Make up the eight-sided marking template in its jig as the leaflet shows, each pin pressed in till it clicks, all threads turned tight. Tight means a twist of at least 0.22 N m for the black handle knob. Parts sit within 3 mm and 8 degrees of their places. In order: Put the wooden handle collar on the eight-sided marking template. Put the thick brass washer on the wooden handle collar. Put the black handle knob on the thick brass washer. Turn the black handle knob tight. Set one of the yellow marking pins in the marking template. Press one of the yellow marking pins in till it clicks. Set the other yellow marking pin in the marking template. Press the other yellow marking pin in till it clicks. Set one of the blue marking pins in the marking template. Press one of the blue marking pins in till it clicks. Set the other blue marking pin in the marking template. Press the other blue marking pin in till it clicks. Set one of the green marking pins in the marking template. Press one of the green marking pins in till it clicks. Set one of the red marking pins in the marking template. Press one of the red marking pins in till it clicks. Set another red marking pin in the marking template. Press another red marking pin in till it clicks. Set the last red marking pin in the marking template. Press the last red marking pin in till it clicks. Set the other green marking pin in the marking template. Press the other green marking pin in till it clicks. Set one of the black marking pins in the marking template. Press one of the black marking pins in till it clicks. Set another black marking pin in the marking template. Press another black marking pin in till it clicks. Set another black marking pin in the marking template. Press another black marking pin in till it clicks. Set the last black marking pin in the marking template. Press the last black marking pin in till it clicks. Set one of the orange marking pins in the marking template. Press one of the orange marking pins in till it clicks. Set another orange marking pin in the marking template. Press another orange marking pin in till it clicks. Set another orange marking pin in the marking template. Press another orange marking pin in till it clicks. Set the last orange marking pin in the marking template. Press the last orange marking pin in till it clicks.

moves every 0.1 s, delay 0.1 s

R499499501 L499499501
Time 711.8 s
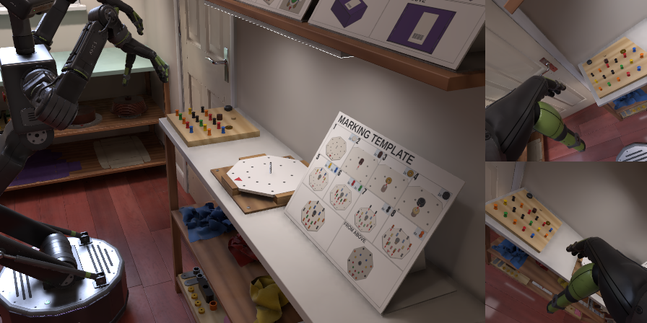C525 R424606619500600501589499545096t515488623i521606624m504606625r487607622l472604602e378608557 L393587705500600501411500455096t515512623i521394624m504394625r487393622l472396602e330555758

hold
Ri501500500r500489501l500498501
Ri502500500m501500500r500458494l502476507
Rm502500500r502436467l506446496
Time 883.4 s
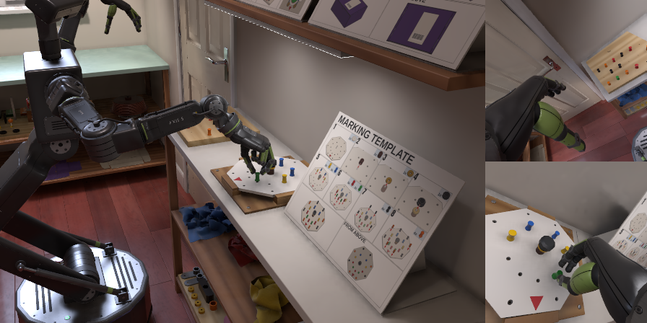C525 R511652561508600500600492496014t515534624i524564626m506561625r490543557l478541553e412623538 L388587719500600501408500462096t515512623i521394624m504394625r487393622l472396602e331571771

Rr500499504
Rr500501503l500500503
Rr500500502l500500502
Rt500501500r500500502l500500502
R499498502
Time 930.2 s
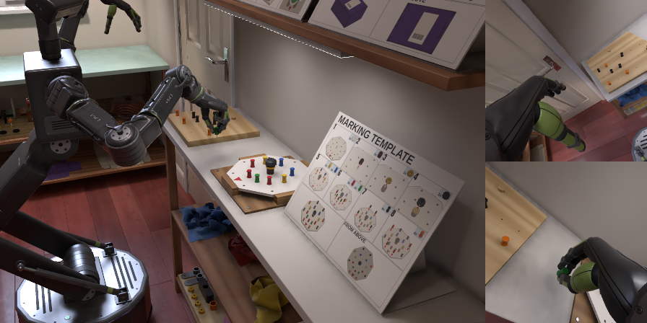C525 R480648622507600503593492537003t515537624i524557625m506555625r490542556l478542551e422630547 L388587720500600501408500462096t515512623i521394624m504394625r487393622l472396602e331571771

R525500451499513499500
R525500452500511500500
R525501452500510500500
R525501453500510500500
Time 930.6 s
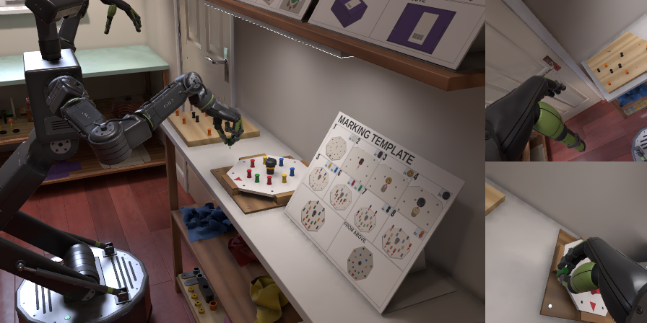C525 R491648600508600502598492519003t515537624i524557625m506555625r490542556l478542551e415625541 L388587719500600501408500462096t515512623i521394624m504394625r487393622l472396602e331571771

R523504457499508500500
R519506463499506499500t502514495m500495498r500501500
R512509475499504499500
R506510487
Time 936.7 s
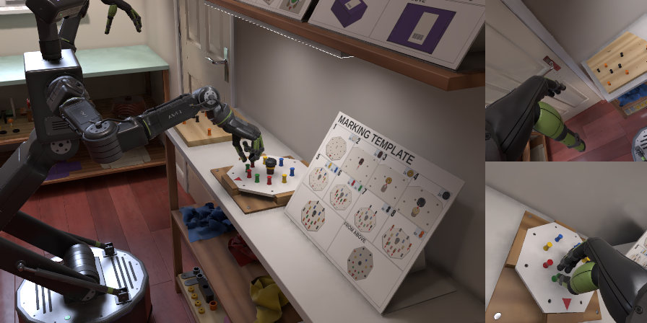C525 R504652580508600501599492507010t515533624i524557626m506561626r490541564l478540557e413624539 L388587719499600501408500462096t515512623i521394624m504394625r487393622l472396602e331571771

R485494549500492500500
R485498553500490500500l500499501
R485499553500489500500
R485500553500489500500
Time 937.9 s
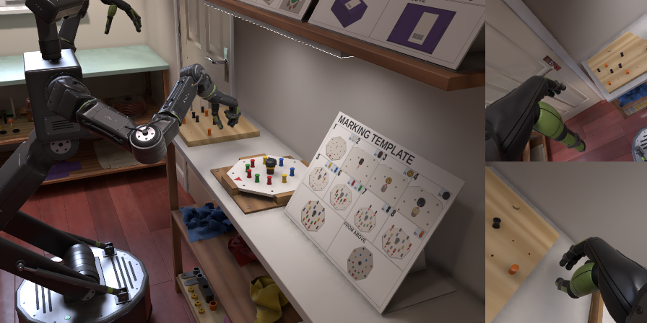C525 R485651645507600504585492552022t515528624i523565625m506566625r490541566l478539559e436637566 L388587720500600501408500462096t515512623i521394624m504394625r487393622l472396602e331571771

R484502552500489500500
R484502552500490500500
R485503550501491499500
R486505545501493499500
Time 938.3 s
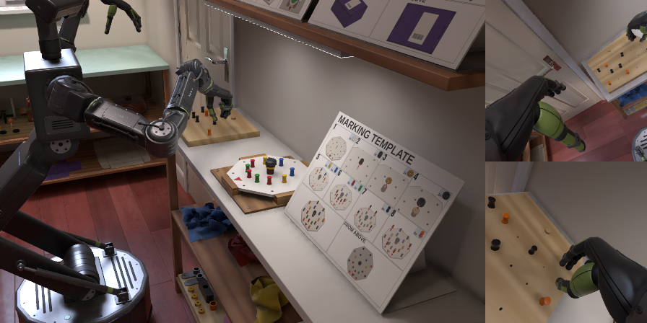C525 R479652668506600504575493566022t515528624i523565625m506566625r490541566l478539559e442639583 L388587720500600501408500462096t515512623i521394624m504394625r487393622l472396602e331571771

R489508535500495500500
R492510521500497500500
R496508509
R498504502
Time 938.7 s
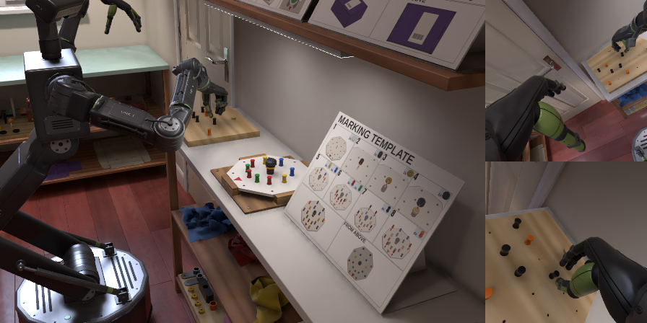C525 R475656684506600505569493572022t515528624i523565625m506566625r490541566l478539559e444641595 L388587720500600501408500462096t515512623i521394624m504394625r487393622l472396602e331571771

R500500499501500500500
hold
hold
R499499499
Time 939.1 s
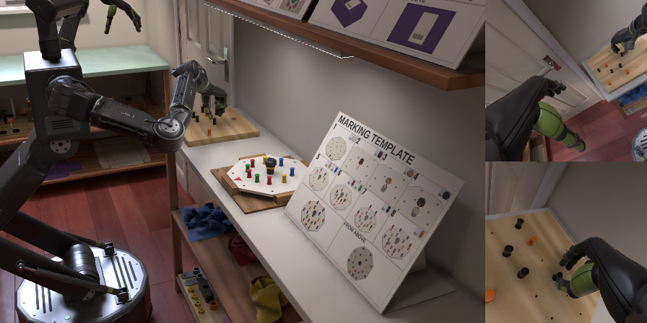C525 R474657684506600506569492572022t515528624i523565625m506566625r490541566l478539559e444642595 L388587720500600501408500462096t515512623i521394624m504394625r487393622l472396602e331571771

hold
R499499498
hold
R499499498
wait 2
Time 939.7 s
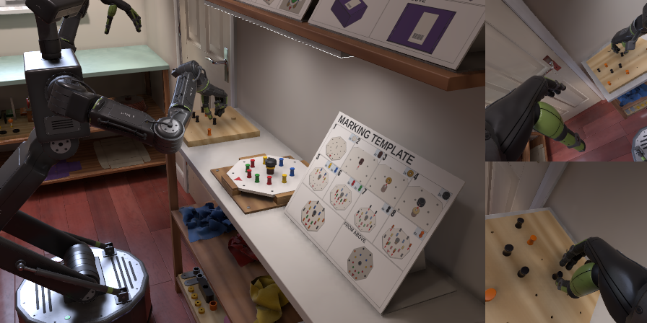C525 R474657684506600506569492572022t515528624i523565625m506566625r490541566l478539559e444642595 L388587720500600501408500462096t515512623i521394624m504394625r487393622l472396602e331571771

R499505499t500505500i500496500m500495500
R499511498
R499512498t500505500i500495500m500495500
R499509499t500504500i500495500m500494500
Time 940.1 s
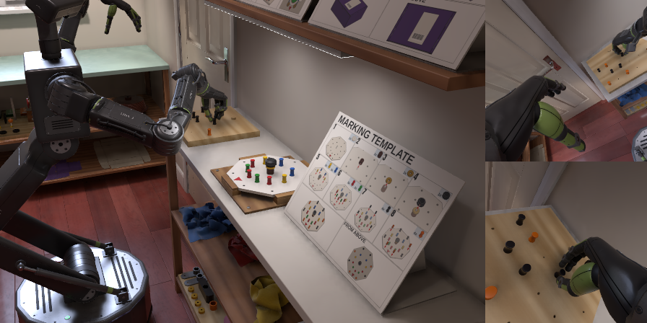C525 R474660683506600505569492572014t515532624i523562625m506562626r490541566l478539559e443644594 L388587720500600501408500462096t515512623i521394624m504394625r487393622l472396602e331571771

Rt500504500i500495500m500495500
Rt500504500i500495500m500494500
Rt499500500m500494500
Rt500505498i500498499m500497498
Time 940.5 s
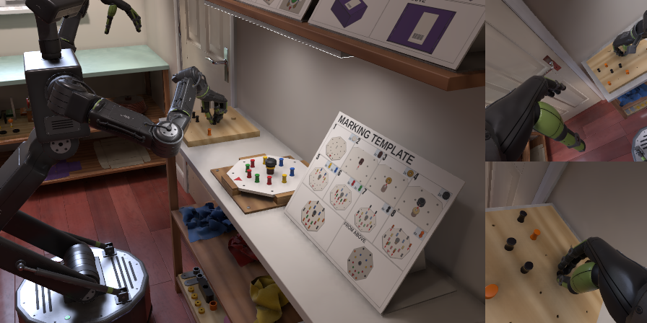C525 R474662684506600506569492572007t515535625i524557626m506556626r490541566l478539559e443645594 L388587720500600501408500462096t515512623i521394624m504394625r487393622l472396602e331571771

Rt501511496i499496498m500496497r500500497l501500498
Rt501512496i499497498
R499498499l501501497
R499489499i499496499m499495498r500500497
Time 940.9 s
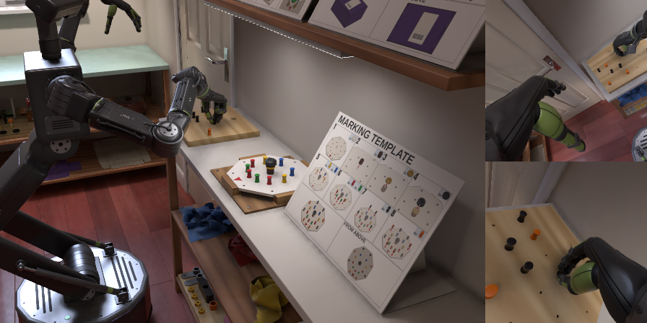C525 R474662684506600506569492572005t516536624i524557625m507556625r490541563l479539558e443645594 L388587720500600501408500462096t515512623i521394624m504394625r487393622l472396602e331571771

R500479499l501500498e505487502
R502476497500501500500i499495498r500500497l500500498
R506479491500502500500
R513484479500504500500t500510497i499495498r500500497l500500498
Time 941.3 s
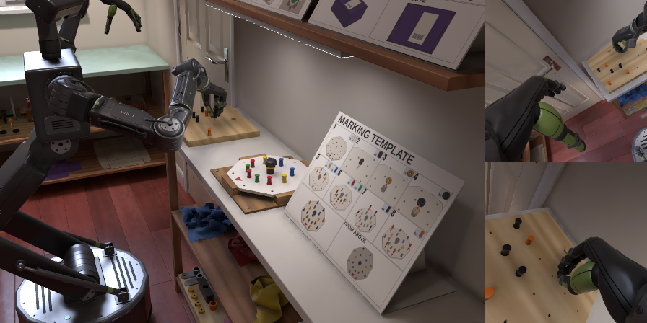C525 R475654683506600505570492571005t516536624i524556625m506556625r491541560l479540555e444641594 L388587720500600501408500462096t515512623i521394624m504394625r487393622l472396602e331571771

R521488466500506500500t501511497l500501498
R527492458500508500500r499501497l500501498
R530495454500510500500i499494498m500494497l500501498
R531497454500511500500
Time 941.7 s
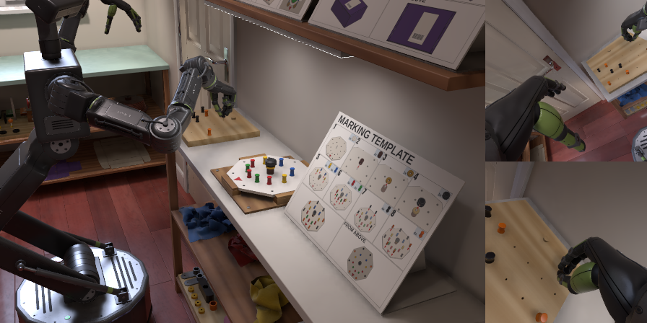C525 R485650668506600505576492564004t516537624i524557625m506556626r490541558l479541552e443638586 L388587720500600501408500462096t515512623i521394624m504394625r487393622l472396602e331571771

R531498454500512500500t500511496r500501499l500501499
R530499454500513500500t500512496
R530499454500514500500r500502499
R530498454499515499500m500493497e494492482
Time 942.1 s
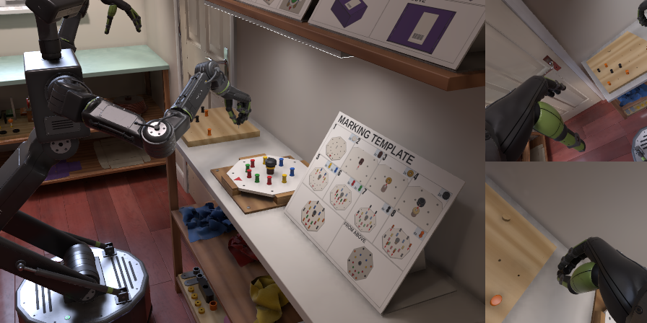C525 R498650648507600504587492549004t515537624i524556625m506556625r490542556l478542551e440637576 L388587720500600501408500462096t515512623i521394624m504394625r487393622l472396602e331571771

R530498455499515499500
R530498455500515499500
R530498455500515500500
R530498454500515500500
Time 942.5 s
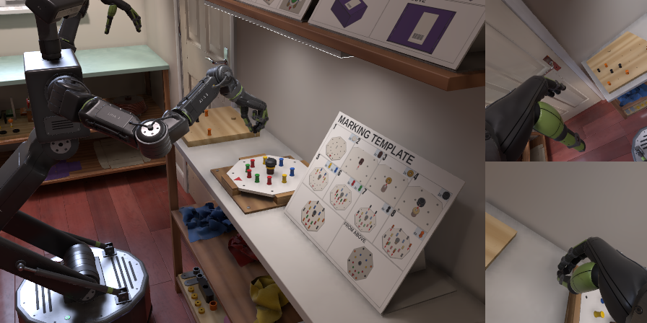C525 R512649628508600502596492528004t515537624i524556625m506556625r490543556l478542551e438634569 L388587720500600501408500462096t515512623i521394624m504394625r487393622l472396602e331571771

R530498455500515499500
R530498455499515499500t501513495
R530497455499514499500
R530498455500513499500
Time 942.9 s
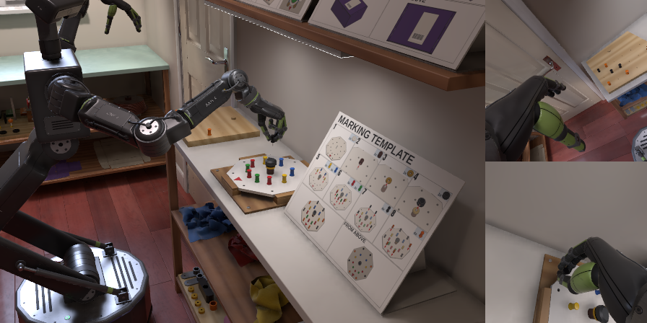C525 R525649608508600501599492506004t515537624i524556625m506556625r490543556l478542551e438632568 L388587720500600501408500462096t515512623i521394624m504394625r487393622l472396602e331571771

R530498455500512499500
R530498455499511500500
R530498456499510499500
R527501460499509499500
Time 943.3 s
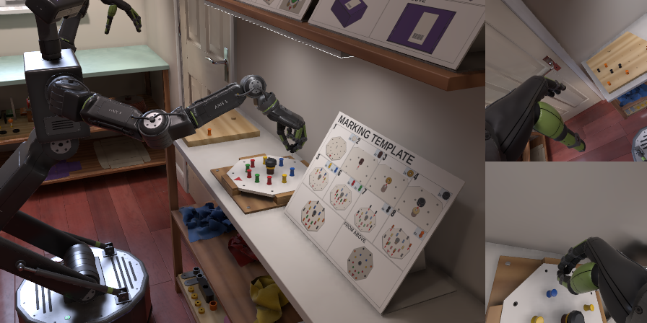C525 R538649588507600499599493489004t516537624i524556625m506556625r490543556l478542551e440628572 L388587719500600501408500462096t515512623i521394624m504394625r487393622l472396602e331571771

R523503466499507499500
R515506477
R508508488499501499500
R503506496
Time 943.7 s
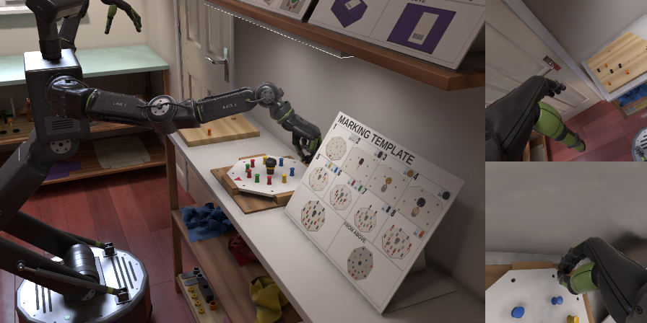C525 R547652575507600499598492481004t516537624i524556625m506556625r490543556l478542551e445621581 L388587720500600501408500462096t515512623i521394624m504394625r487393622l472396602e331571771

hold
hold
hold
hold
hold
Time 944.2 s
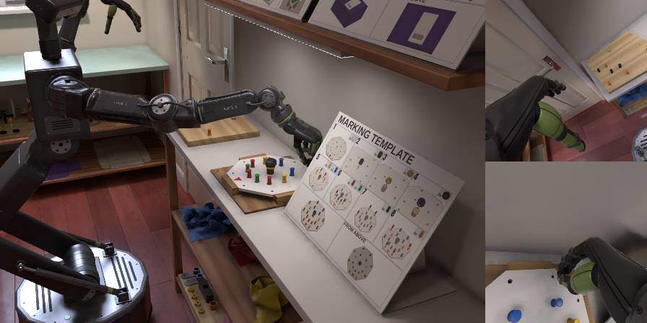C525 R548654575508600498598492481004t516537624i524556625m506556625r490543556l478542551e445620582 L388587719500600501408500462096t515512623i521394624m504394625r487393622l472396602e331571771

R499498501
R499497502
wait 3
R498502502t501515495i498492497m499491495
R496506502t501517494i498491497m499490495
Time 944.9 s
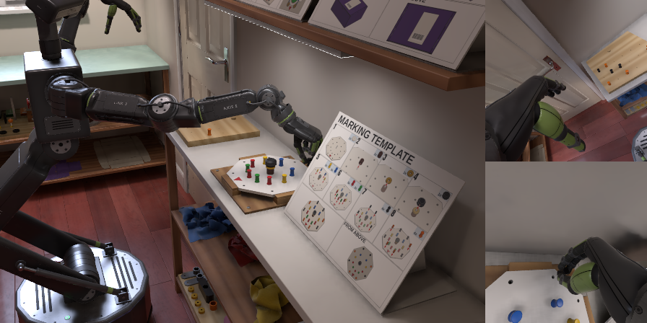C525 R548653575508600498598492481004t516537624i524556625m506556625r490543556l478542551e445620583 L388587719500600501408500462096t515512623i521394624m504394625r487393622l472396602e331571771

R496508501t501518494
R498507500
R499507501
R499508500
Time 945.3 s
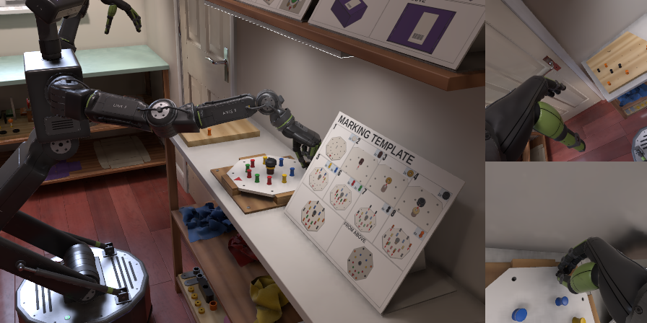C525 R547657575508600498598492481003t516538624i524556625m506555625r490543556l478542551e444623581 L388587719500600501408500462096t515512623i521394624m504394625r487393622l472396602e331571771

R499509499
R499509499
hold
R499507499
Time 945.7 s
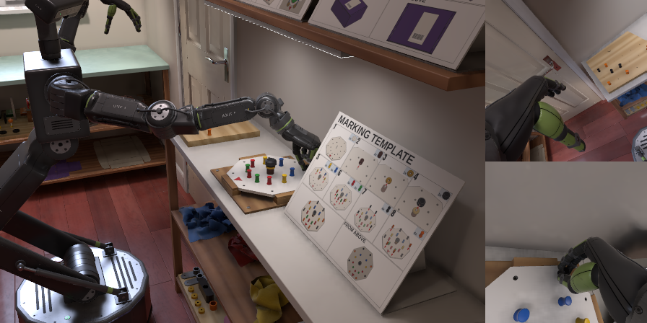C525 R547659576509600498598491481003t515538624i524556625m506555625r490543556l478542551e444625581 L387587720500600501408500462096t515512623i521394624m504394625r487393622l472396602e331571771

hold
R499506499
Rt501513495i498493497m500493496
R499502500t500504499i499498499m500497499
R499499500t500499500i500501500m500501500
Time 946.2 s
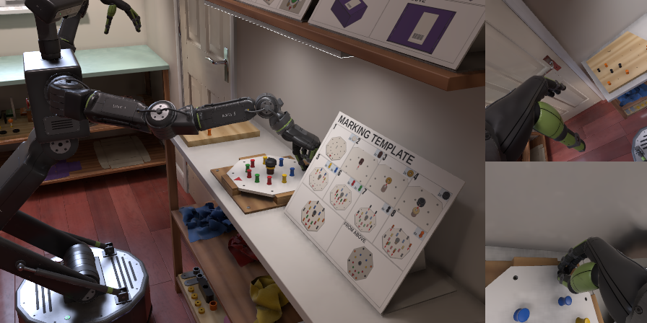C525 R547659575509600498598491481003t515538624i524556625m506555625r490543556l478542551e444625581 L387587720500600501408500462096t515512623i521394624m504394625r487393622l472396602e331571771

R499497500t500497500i500503500m500503500
R499494501t500496500i500505500m500505500
R500484500
R502476499
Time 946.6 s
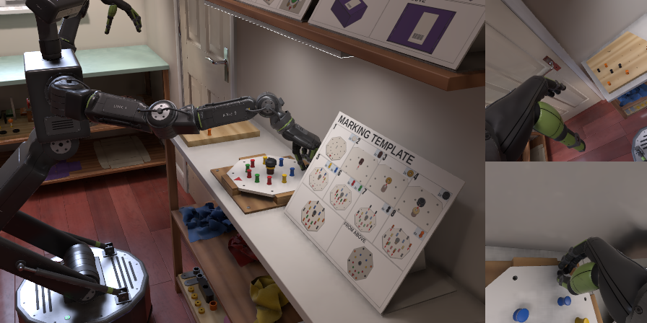C525 R547658575508600498598492481009t515534624i524559625m506559625r490543556l478542551e444624581 L388587719499600501408500462096t515512623i521394624m504394625r487393622l472396602e331571771

R501482499t500499500m500502500r500498504l501498502
R499492500t500499500r500499504l500499502
Rr500497504l501498506
Rt500499500r500499505
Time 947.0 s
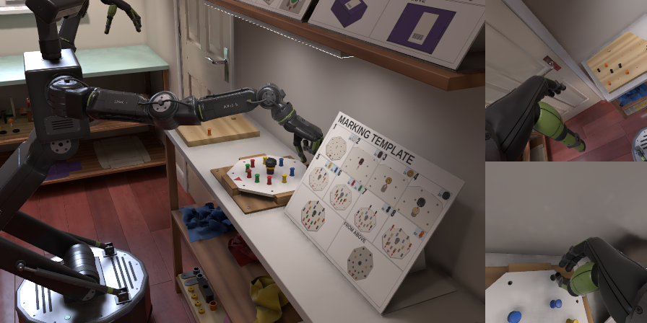C525 R548652575508600498598492481014t515533624i524562625m506562625r490542559l478541553e446619584 L388587720500600501408500462096t515512623i521394624m504394625r487393622l472396602e331571771

Rr500499505l500499503
Rr500500504l500500502
R499499501t500504500i500496500m500495500r500500503l500500503
R499500501
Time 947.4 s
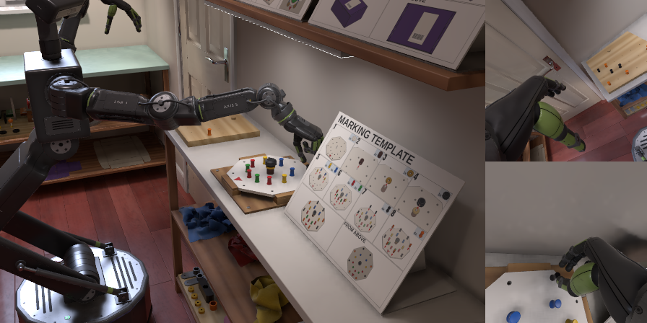C525 R548652575508600498598492481015t515532624i524562625m506562625r490540564l478539557e446619584 L388587719500600501408500462096t515512623i521394624m504394625r487393622l472396602e331571771

Rt500504500i500495500
R498499501t500504500i500495500m500495500
R498500501t500504500i500495500m500495500
R498503501t500504500i500495500m500495500
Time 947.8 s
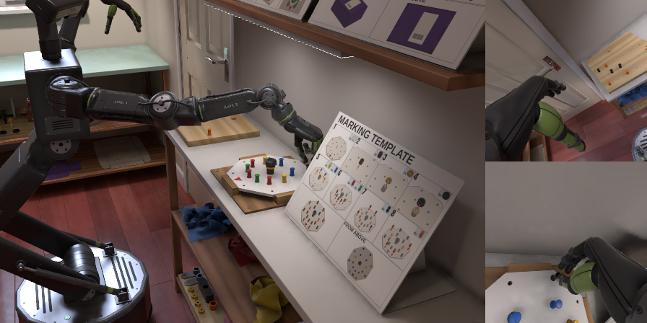C525 R548653575508600498598492481006t515536624i524557625m506557625r490540566l479539560e446619584 L388587720500600501408500462096t515512623i521394624m504394625r487393622l472396602e331571771

R499506500t500504500i500495500m500495500
R499509499t500504500
R499512498t500502499i500498499m500499499l500500499
R499519497t500504499i499497499m500497498r500500498l500500498
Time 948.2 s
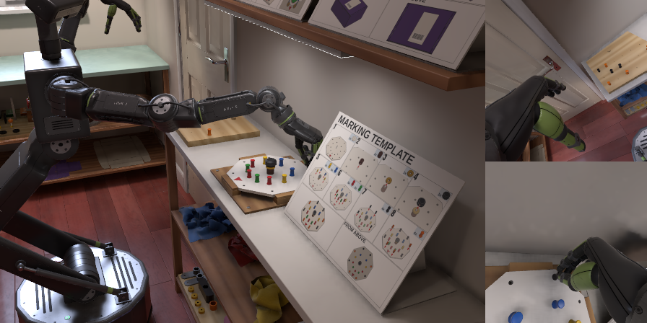C525 R548654575509600498598491481000t515541624i524551626m506552626r490540566l479539560e445621583 L388587720500600501408500462096t515512623i521394624m504394625r487393622l472396602e331571771

R500520497t500504499m500496498r500500497l500500497
hold
Rr500500497l501500498
R502518497r500501498l501501498
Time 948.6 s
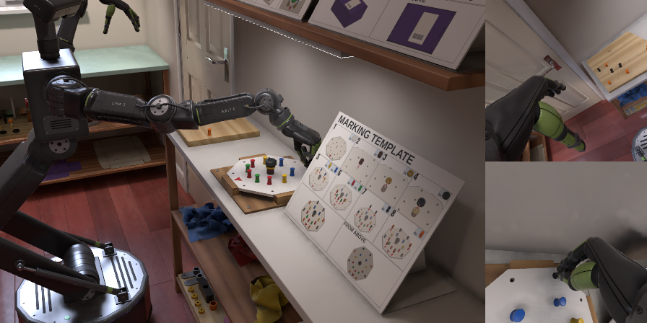C525 R547655575510599499598490481000t516543624i524551626m506552626r490540563l478539557e445622583 L386587720500600501408500462096t515512623i521394624m504394625r487393622l472396602e331571771

hold
R502511498t500501499i500498499m500498498l500500499
R502498500t499495500i500504500m500504499r500500502l500499501
R499488505t499488501i501512501m500511500r500499503l500500502
R493483512500498500500t499487501i501514501m500513501l500500503e495503485
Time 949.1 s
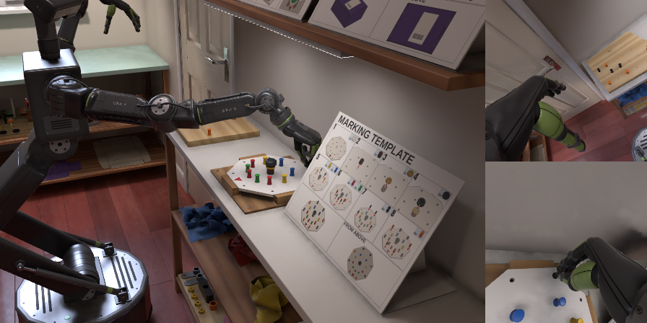C525 R548655575508600498598492481000t516542624i524552625m506552625r490541562l479540556e445621583 L387587720500600501408500462096t515512623i521394624m504394625r487393622l472396602e331571771

R482484521500496500500i500510500r500500502l500500502e490511475
R473489530500494500500t500495500m500504500r500500502
R468493536500493500500l500499501
R466497541501491500500
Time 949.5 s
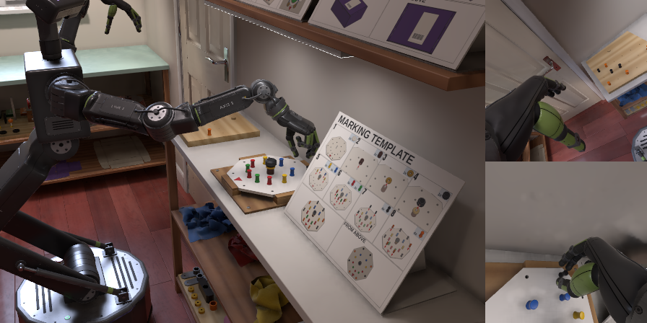C525 R542650583508600498599491486020t515529625i524565626m506565626r490540565l479540558e442625574 L388587719500600501408500462096t515512623i521394624m504394625r487393622l472396602e331571771

R465499543501489501500
R465499544501488501500
R465499544501487500500
R464499543501487500500e494505492
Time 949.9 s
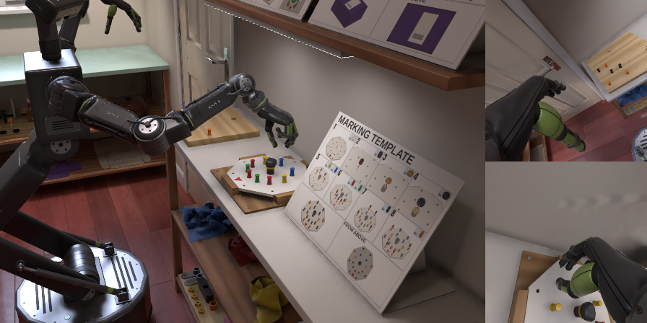C525 R528650601509600500600491501021t515529624i524565626m506565626r490540566l478539559e437631567 L388587720500600501408500462096t515512623i521394624m504394625r487393622l472396602e331571771

R464499543500486501500e497502496
R465499544500486501500
R465500544501485501500
R465499544501485500500
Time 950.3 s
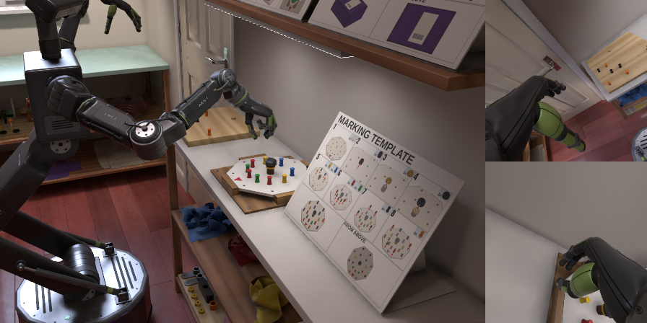C525 R513650620508600501597492521021t515529624i524565626m506565626r490540566l478539559e435634564 L388587719500600501408500462096t515512623i521394624m504394625r487393622l472396602e331571771

R465499543500485500500
R465499543500485501500
R466499543501485501500
R466500543501486500500
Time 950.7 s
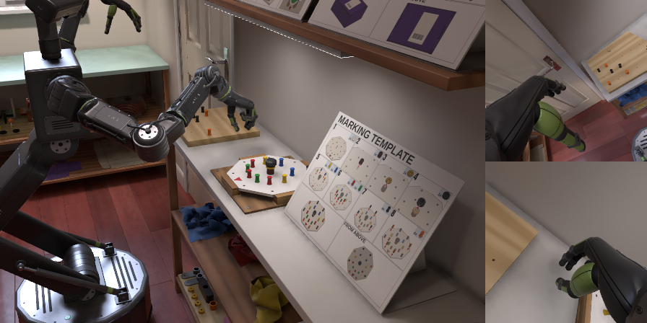C525 R498650639508600503590492542021t515529624i524565626m506565626r490540566l478539559e436636568 L388587720500600501408500462096t515512623i521394624m504394625r487393622l472396602e331571771

R465500542500486500500e507503516
R465500542500486500500
R465499543500487500500
R465500543500488500500
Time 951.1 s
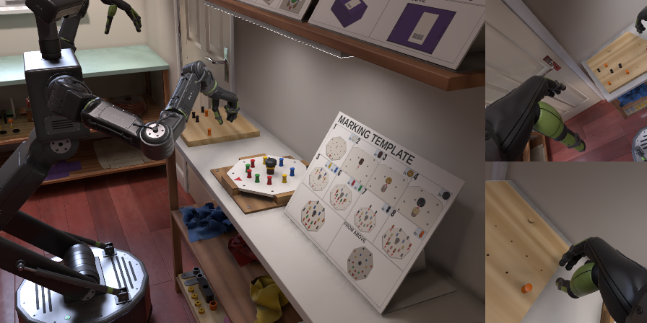C525 R484651657507600505580492560021t515529624i524565626m506565626r490540566l478539559e440638575 L388587720500600501408500462096t515512623i521394624m504394625r487393622l472396602e331571771

R466500543500488500500
R466501542501489500500
R466502541501491500500
R468504537500493501500
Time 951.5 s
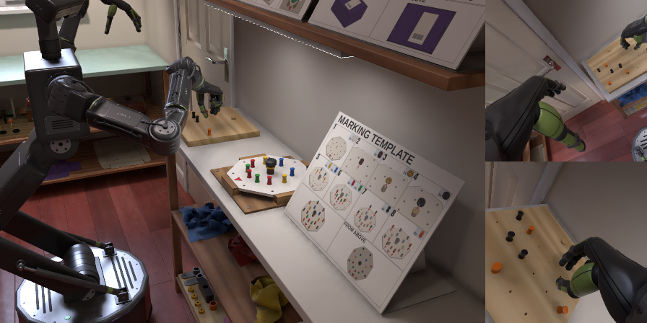C525 R469652676506600506568492573021t515529624i524565626m506565626r490540566l478539559e443640588 L388587720500600501408500462096t515512623i521394624m504394625r487393622l472396602e331571771

R474506530500494500500
R484509520
R491509510
R496505502
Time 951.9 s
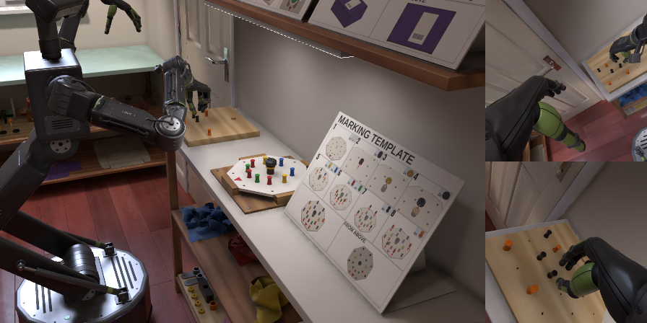C525 R458655689506600506561492578021t515529624i524565626m506565626r490540566l478539559e444643599 L388587720500600501408500462096t515512623i521394624m504394625r487393622l472396602e331571771

R499500499501499500500
hold
hold
hold
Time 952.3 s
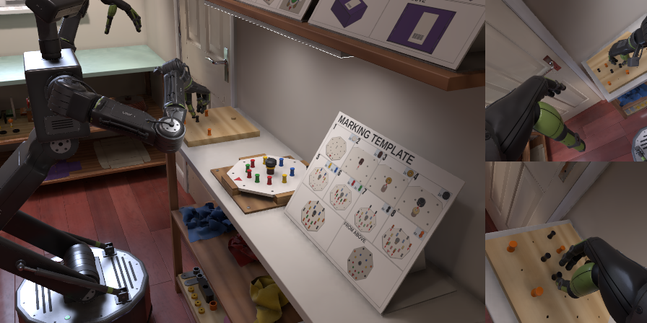C525 R458656690506600506561491579021t515529624i524565626m506565626r490540566l478539559e444644599 L388587720500600501408500462096t515512623i521394624m504394625r487393622l472396602e331571771

hold
R500500498
hold
R499499498
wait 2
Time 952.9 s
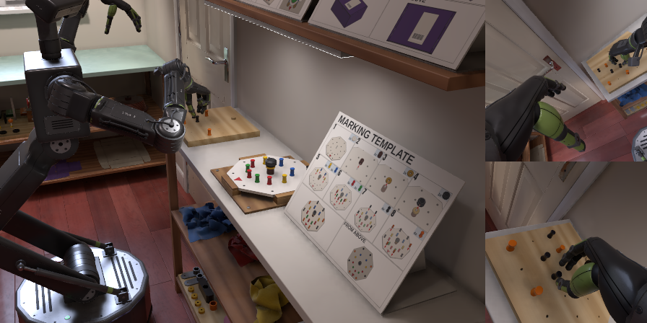C525 R458656690506600506561491579021t515529624i524565626m506565626r490540566l478539559e444644599 L388587720500600501408500462096t515512623i521394624m504394625r487393622l472396602e331571771

R499506499t500504500i500495500m500496500e500500497
R499513499t500505500i500494500m500494500
R499513499t500505500i500493500
R499510499t500505500i500493500m500494500
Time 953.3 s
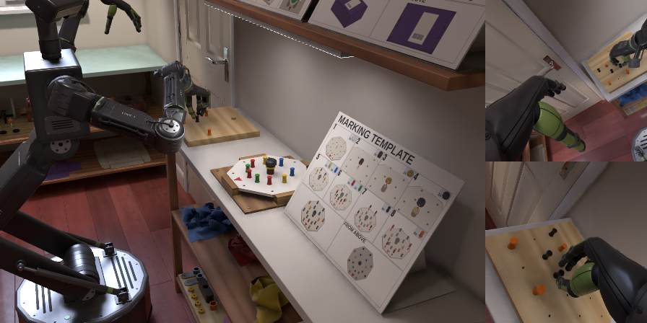C525 R458659690506600506561491579015t515531624i524561626m506562626r490540566l478539559e443644598 L388587720500600501408500462096t515512623i521394624m504394625r487393622l472396602e331571771

Rt500504500i500493500m500494500
Rt500505500i499493500m500494500
Rt500501499i499497499m500499499
Rt501507498i498495498m500497498r500500499
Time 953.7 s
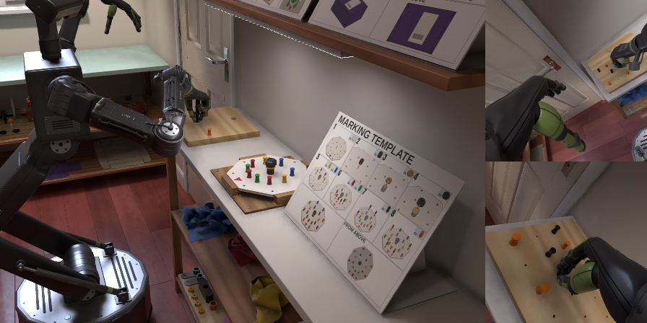C525 R458662690506600507561491579006t515535625i525555627m506556626r490540566l478539559e443646597 L388587720500600501408500462096t515512623i521394624m504394625r487393622l472396602e331571771

Rt501513495i498493496m500495496r500500497l501501498
Rt502517495m500494497
R500498498r500500497l501501497
R500489499t502510497i499496498m499496498r500500497
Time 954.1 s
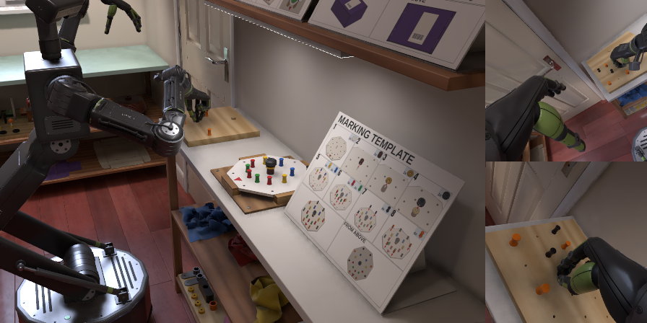C525 R458662690505600506561492579004t514536624i524554626m507556625r490540564l479540558e443646597 L388587720500600501408500462096t515512623i521394624m504394625r487393622l472396602e331571771

R500480499i499494498m499495498r500500497l500500498
R501477497500501500500r500500497l500500498
R504479493r500500497l500500498
R514483483500503500500
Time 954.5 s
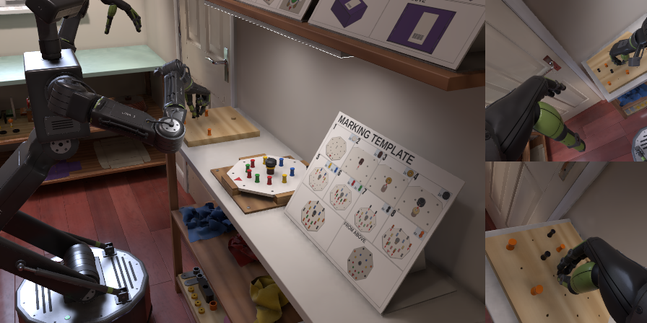C525 R458656689506600506561492579004t515536624i525555626m506556625r490540560l479540555e444643598 L388587720500600501408500462096t515512623i521394624m504394625r487393622l472396602e331571771

R523488472500504500500r500501498l500501498
R530492464500506500500
R533495460500507500500
R534497458500508500500r499501498l500501498
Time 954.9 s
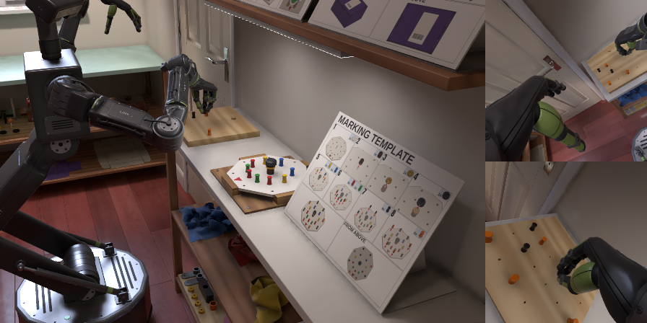C525 R467650679506600506566492575004t515536624i525554626m506556625r491541558l479541553e444640590 L388587720500600501408500462096t515512623i521394624m504394625r487393622l472396602e331571771

R534498459500509500500
R534499460500510500500
R534499459499511500500r500502499
R534499459499511500500
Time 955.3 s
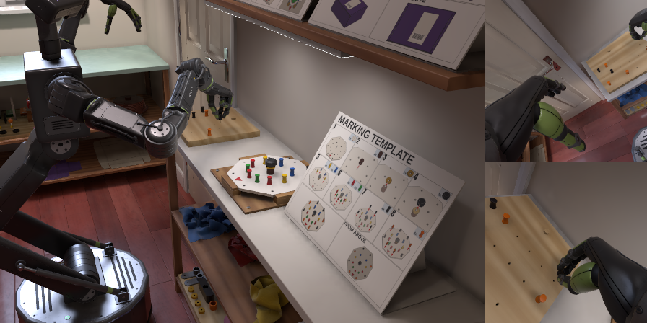C525 R482650661506600505575492565004t515536624i525554626m506556625r490541556l478542551e441639578 L388587720500600501408500462096t515512623i521394624m504394625r487393622l472396602e331571771

R534498460500511499500e493492480
R534498460500511499500
R534498459500511500500
R534499460500511500500
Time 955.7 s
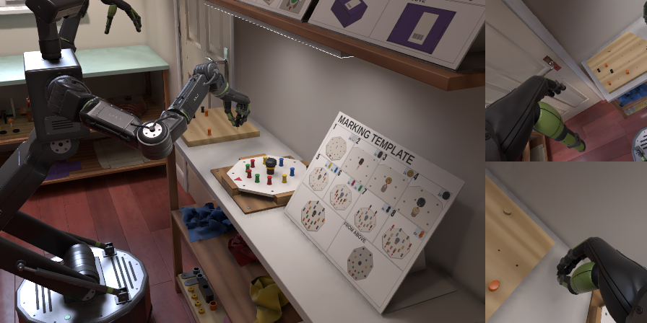C525 R497650644507600504585492552004t515536624i525554626m506556625r490543556l478542551e438636570 L388587720500600501408500462096t515512623i521394624m504394625r487393622l472396602e331571771

R534498460500511499500t502511496m500494497
R534498460500511499500t502512496i497493497m500493497
R534498460499510499500t502513496i497492497
R534498460499510499500
